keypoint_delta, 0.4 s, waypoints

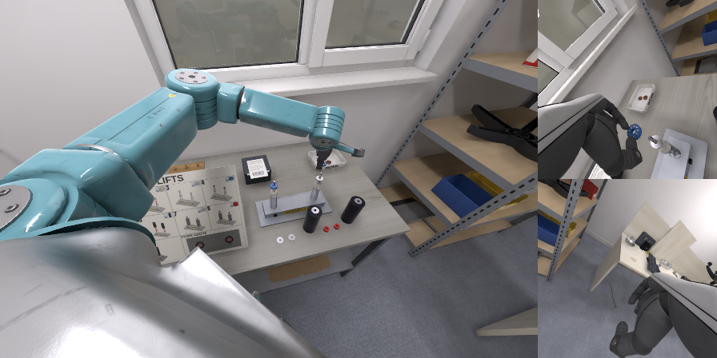R 568 359 59, 0 100 0, 98 0 -20, 22, tips 16 21 106, 17 72 108, 6 44 74. L 169 407 441, 0 100 1, -29 1 -96, 9, tips 18 -30 107, 18 -62 108, 6 -45 63. Base. Head 36 48. Camera 640, 0 74 67, 100 0 0

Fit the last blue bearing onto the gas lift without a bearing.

R500500500t500500500i500500500m500500500 L512512496502500508498500490t500494496i502510495m500500500 B500500500 E500500
